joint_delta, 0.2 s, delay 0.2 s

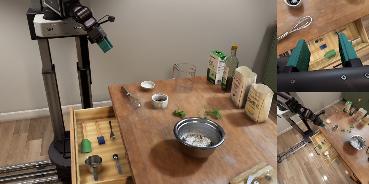R joints -19 23 19 26 -59 112, 536 238 511, 37 52 -77, 93 -26 26, 54. Torso joints 935. Base. Camera 1794 101 1009, -84 19 -51, 22 98 0

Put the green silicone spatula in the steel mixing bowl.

R629488488575602665500
